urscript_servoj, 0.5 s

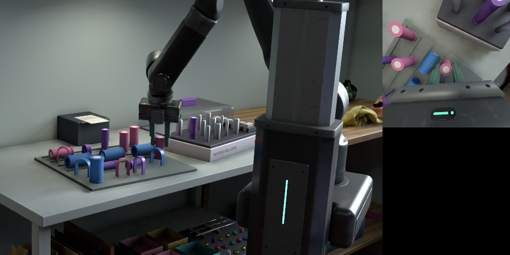R joints -94 42 105 -28 32 102, 146 452 59, 25 7 -97, 26 -96 0, 28. Torso joints 417. Base. Camera -1404 -274 514, 90 37 -23, 39 -92 6
servoj([-1.6332, 0.7397, 1.8313, -0.4937, 0.5649, 1.7846])
rq_move(191)
set_torso([0.417])
set_base([0.000, 0.000, 0.0000])

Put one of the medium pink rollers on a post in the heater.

servoj([-1.5296, 0.5471, 1.9049, -0.4277, 0.6342, 1.5870])
rq_move(254)
